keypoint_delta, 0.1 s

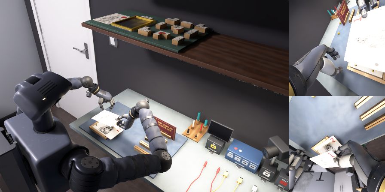R -132 862 984, -88 27 38, 22 96 -17, 0, tips 15 43 123, 24 54 125, 7 54 125, -10 43 56, -22 41 51. L -220 901 1143, 0 100 0, -99 0 -11, 32, tips 15 -23 125, 24 -70 125, 6 -70 125, -10 -40 67, -21 -39 59. Base. Camera 1002, 2 57 82, 100 -3 0

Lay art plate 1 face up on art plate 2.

R492524503501501502504509499t502516493i498491496m499491495r500500500l501499500 L500500499496499501505499501t500499500i500500500m500500500r500500500l499500500 B500500500
